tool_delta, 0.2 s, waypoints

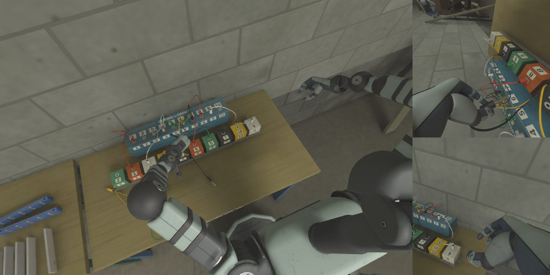R 349 726 561, -55 82 -16, -26 1 97, 16, tips 12 19 104, 13 59 105, 5 36 62, -8 34 56. L -172 864 433, -36 75 56, -77 10 -64, 2, tips 15 -29 105, 13 -49 105, 6 -38 52, -9 -36 47. Base. Camera 1915, -6 89 46, 100 6 0

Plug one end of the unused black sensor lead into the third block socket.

R500500500500500500501t501500500i500500500m500500499r500500500 L503506553493486502498t502479491i505522490m500500501r500501501 B500500500
